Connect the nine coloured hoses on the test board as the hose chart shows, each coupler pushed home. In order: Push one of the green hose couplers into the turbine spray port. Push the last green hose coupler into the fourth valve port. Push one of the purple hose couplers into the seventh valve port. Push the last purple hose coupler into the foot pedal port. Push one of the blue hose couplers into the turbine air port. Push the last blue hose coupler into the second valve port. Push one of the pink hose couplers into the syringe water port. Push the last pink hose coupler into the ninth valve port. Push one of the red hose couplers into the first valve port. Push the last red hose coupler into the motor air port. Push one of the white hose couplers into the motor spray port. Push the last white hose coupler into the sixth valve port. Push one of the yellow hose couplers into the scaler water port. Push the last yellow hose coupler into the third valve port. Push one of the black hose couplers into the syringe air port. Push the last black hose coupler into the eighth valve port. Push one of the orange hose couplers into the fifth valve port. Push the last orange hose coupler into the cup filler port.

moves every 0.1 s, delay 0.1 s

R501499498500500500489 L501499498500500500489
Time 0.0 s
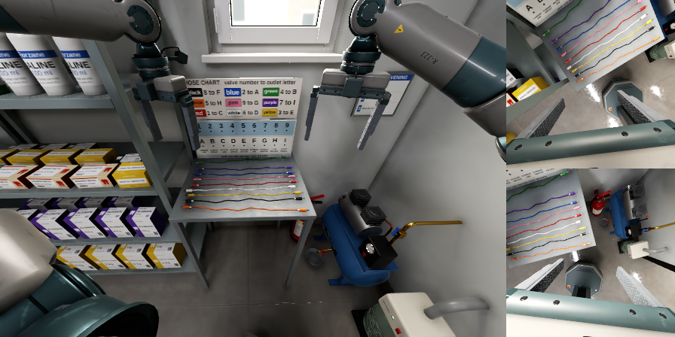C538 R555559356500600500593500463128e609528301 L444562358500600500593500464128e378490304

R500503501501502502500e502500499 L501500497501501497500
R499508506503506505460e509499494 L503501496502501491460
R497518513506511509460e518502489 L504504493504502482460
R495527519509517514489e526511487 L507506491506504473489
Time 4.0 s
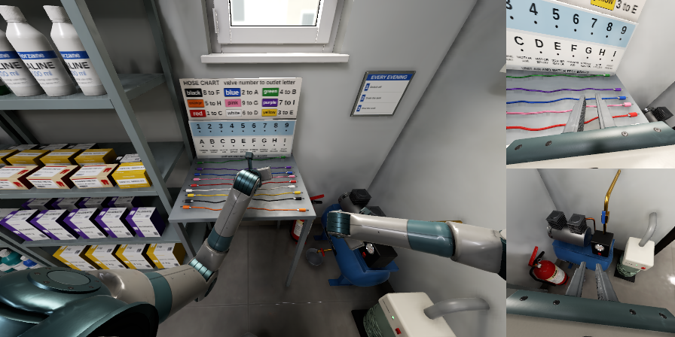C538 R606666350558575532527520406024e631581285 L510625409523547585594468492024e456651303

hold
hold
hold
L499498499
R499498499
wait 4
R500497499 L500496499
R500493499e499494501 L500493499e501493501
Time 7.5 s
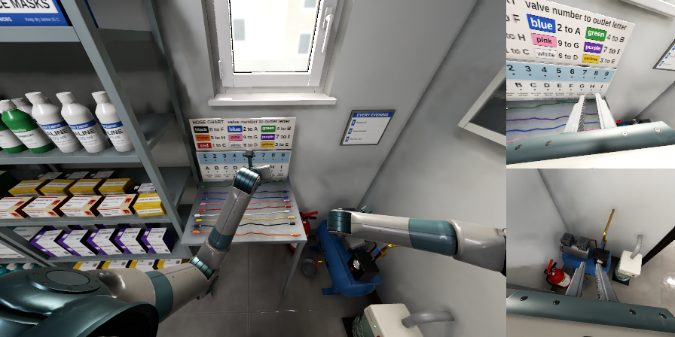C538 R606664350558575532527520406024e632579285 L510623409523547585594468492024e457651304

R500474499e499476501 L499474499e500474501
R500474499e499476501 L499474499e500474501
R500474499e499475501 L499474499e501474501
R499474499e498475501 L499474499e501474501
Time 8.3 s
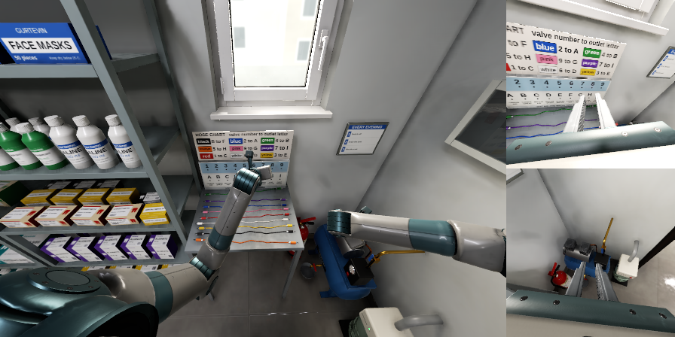C538 R606664349558575532527520406024e631580284 L510624409523547585594468492024e457651303

hold
hold
hold
B501500501
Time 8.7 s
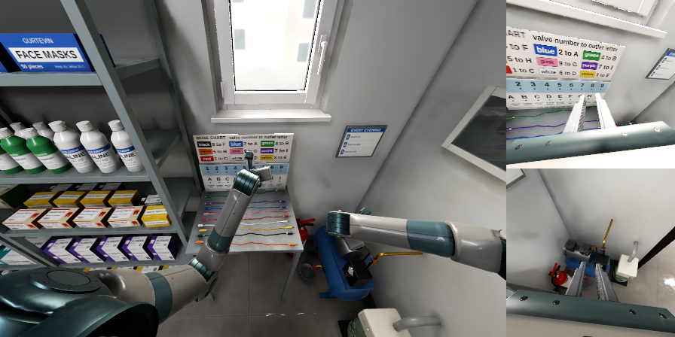C538 R605666349558575532527520406024e631580285 L510625409523547585594468492024e456651302

R500498499 B506498508
B514495520
B524491534
B533488546
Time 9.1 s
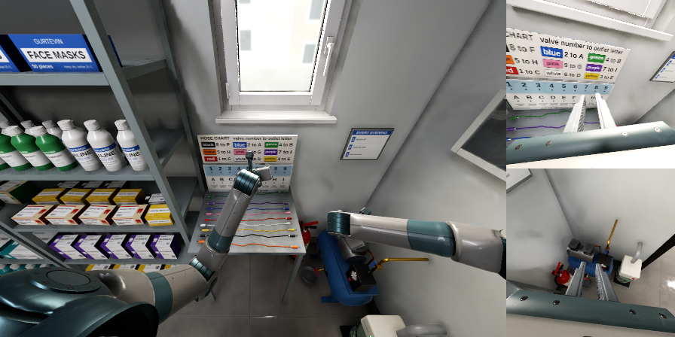C538 R606665350558575533527520406024e632581284 L511624409523547585594468492024e458651304

B540486556
B546485563
B549484568
B551484571
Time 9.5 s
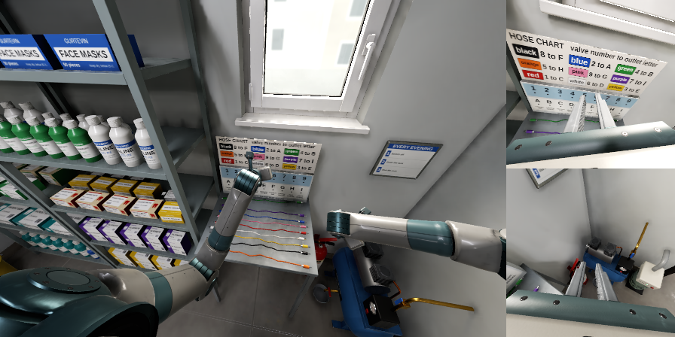C538 R606666350558575532527520406024e630581279 L510625409523547585594468492024e456651302

B550484571
B548485567
B544486561
B538488552
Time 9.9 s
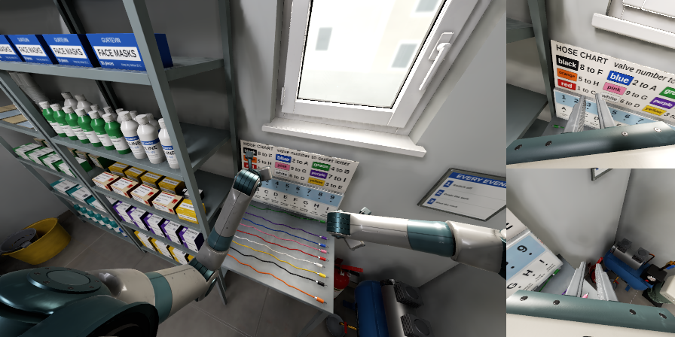C538 R605666349558575532527520406024e631580279 L510625408523547585594468492024e456651301

B529490542
B520492530
B511496516
hold
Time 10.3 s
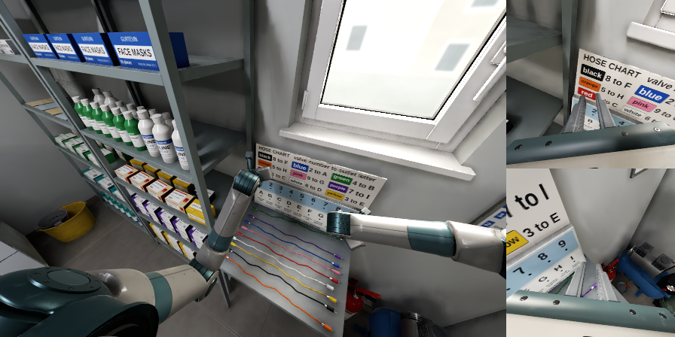C538 R605665348558575532527519406024e631580282 L510625408523548585594468492024e456651301

hold
hold
hold
hold
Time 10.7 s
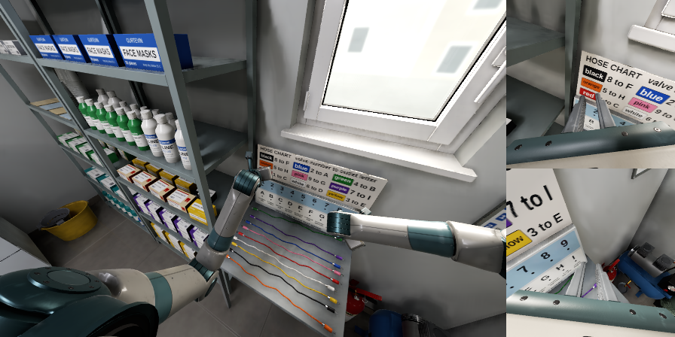C538 R606665350558575532527520406024e632580285 L510624409523547585594468492024e457651303

hold
hold
hold
hold
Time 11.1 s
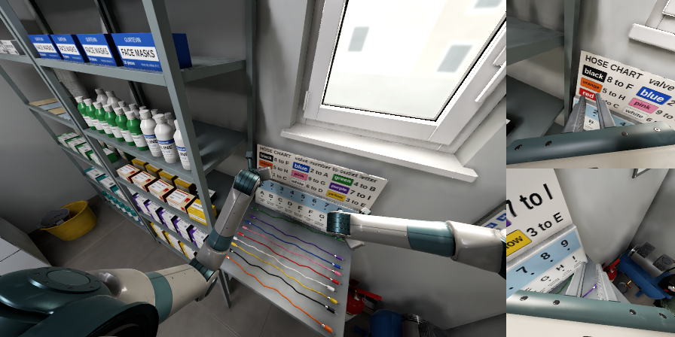C538 R606665349558575532527520406024e631580284 L510625408523547585594468492024e456651302

hold
hold
hold
L498507500498497499500
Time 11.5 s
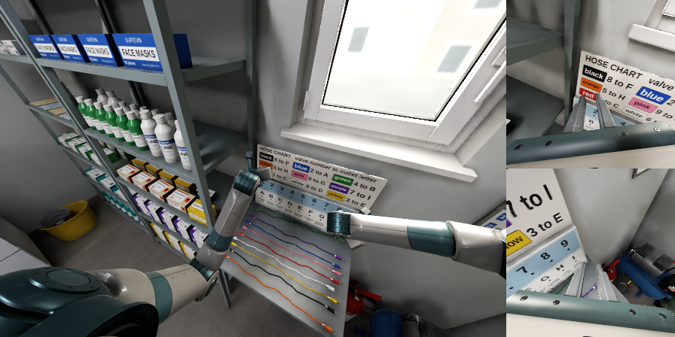C538 R606665350558575532527520406024e631580285 L510625409523547585594468492024e456651303

L496518502495493499500
L494536505491487498500
L492550507487481497500
L492562508484477497500
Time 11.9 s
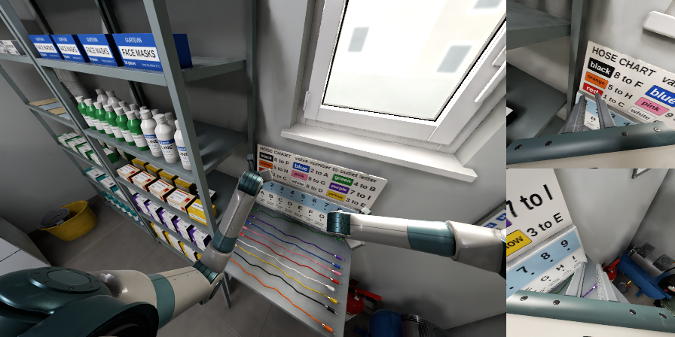C538 R606665350558575532527520406024e631580285 L509633410516553583594466504024e460652301

L491566508483475496500e536494496
L491568507482475496500
L490568507482475496500
L491568506482475496500
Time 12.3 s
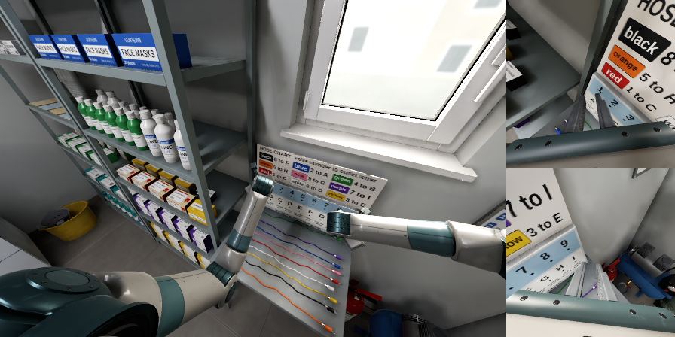C538 R606665350558575532527520406024e631580285 L506657414495570572586466539024e472650298

L491568506482474496504
L492568506482474496500
L493566505483475496497
L494561504484477497500
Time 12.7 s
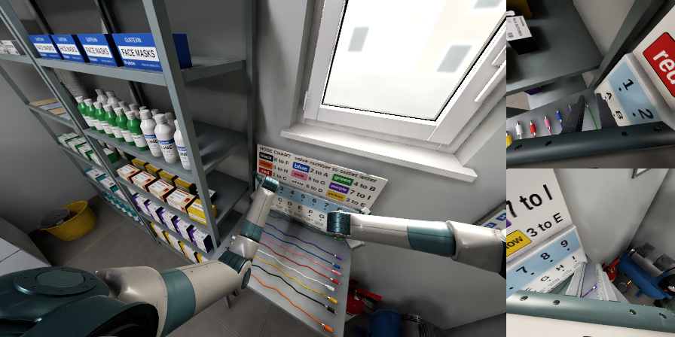C538 R606665349558575532527520406024e631580285 L503682416479584550566474570027e483644304

L494553503486480497500
L495538502490486497500
L497524500494492498500
L499512499
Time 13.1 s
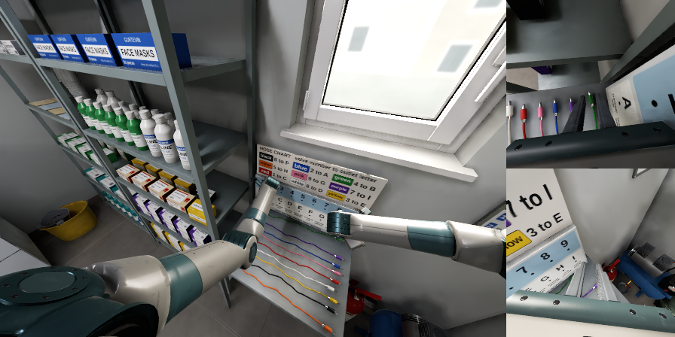C538 R605665349558575532527520406024e631580284 L501700417473591531548485587025e488633316

L499504498499499499500
hold
hold
hold
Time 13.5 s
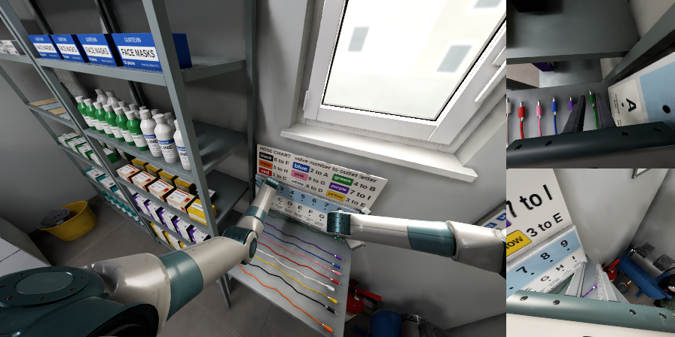C538 R605665349558575532527520406024e631580284 L501702418473592529546486588025e488631319

L501506500
L503512500
L504518500500499500500
L504520500
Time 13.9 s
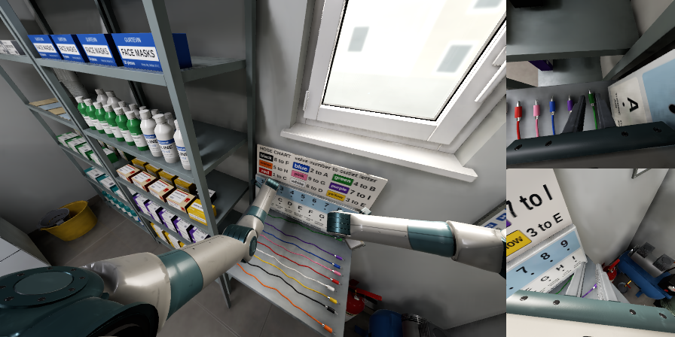C538 R606665349558575532527520406024e631580284 L502705418473592529546486588025e488630320

L503517499
L501512499
hold
hold
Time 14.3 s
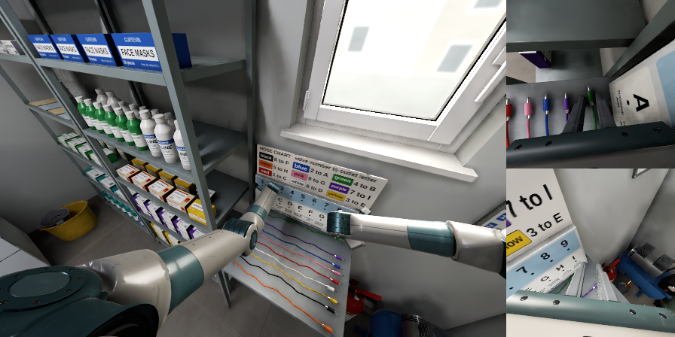C538 R605665349558575532527520406024e631580284 L503711418472592528545486588025e488626323

hold
hold
L498500499500500499475
hold
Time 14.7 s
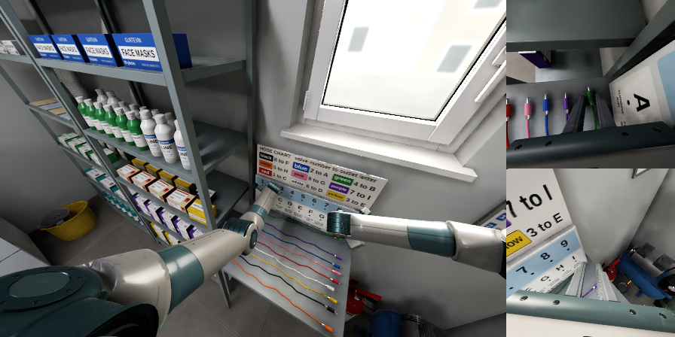C538 R606665349558575532527520406024e631580284 L503711418472592528545486588020e488626324

hold
hold
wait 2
R498501501500501501500 L498495498501501500500
R497504502500502502505 L497489495502503499500
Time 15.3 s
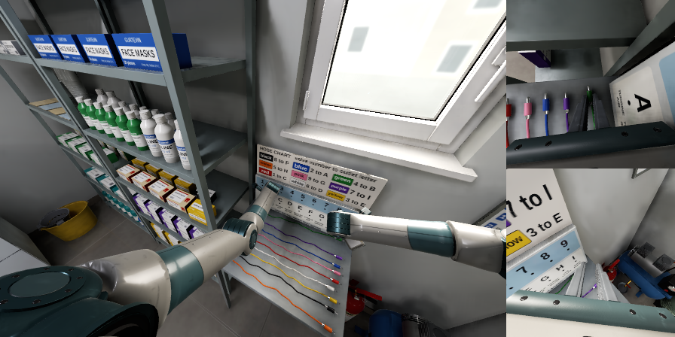C538 R605665349558575532527520406024e631580284 L503711418473592528545486588013e488626323

R494509505500503503500 L495480488502505499500
R492513507500504505497 L492473481503507499500e492532466
R489518511500506507500 L490468473503508499500
R487522514500507508500 L487467465504509500500
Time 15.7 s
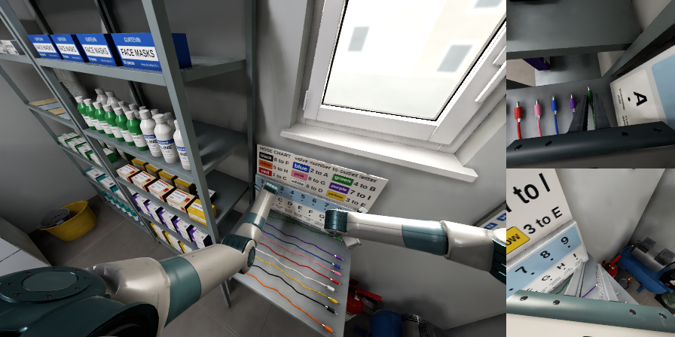C538 R604669351555578530522521405026e629582285 L502704414477591533551483584013e487635314

R485526517500508510500 L484465458504510500500
R484529519500509511500 L481464452505511501500e482533448
R483531520500510512500 L481461451505513501500e474530453
R482531519500510511500 L484458454506515501500e471525459
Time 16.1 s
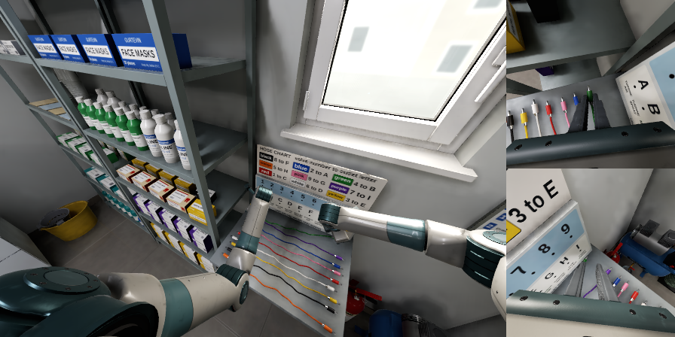C538 R599679358548584523509522403026e624588288 L496692399482589541561477576013e482648295

R483529518500509511500 L487455461505518500500e471519470
R485526517500509510500 L491452468505521499500e472514481
R486524516500508509500 L494450475505524499500
R487523515500507509500 L496450478505525499500
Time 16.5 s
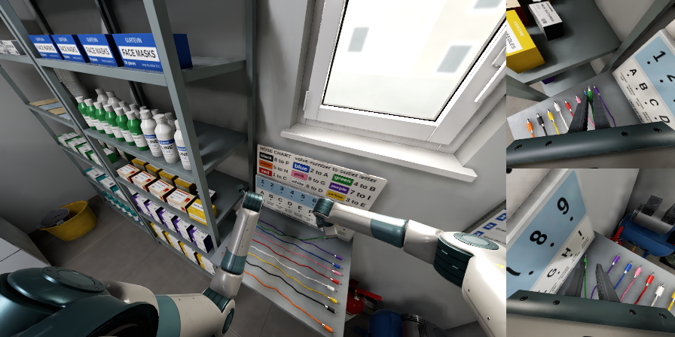C538 R594690365540590517494521402026e616595291 L493676386493586550576472558013e471656282

R489520512501506508500 L497456482504522499500
R491514510501505506500 L498467485503516500500
R494508505 L498479491502510500500
hold
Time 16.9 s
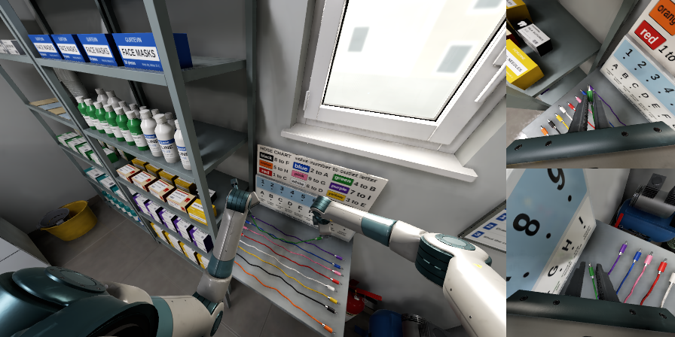C538 R590697369533593514485520403026e610600293 L492662380507583555588469536013e463658281

L499496498500502500500
hold
hold
R500499499
